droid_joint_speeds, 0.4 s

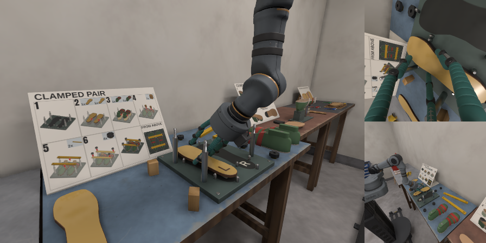R joints -67 107 65 117 -31 -48 -140, 537 -32 57, 63 6 -77, -30 -90 -32, 75. Torso joints 834. Base. Camera 149 352 311, 76 -60 -26, -62 -79 0

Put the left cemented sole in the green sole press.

[0.01, -0.01, 0.10, -0.07, 0.03, -0.03, -0.02, 0.51, 0.000, 0.000, 0.000, 0.000]
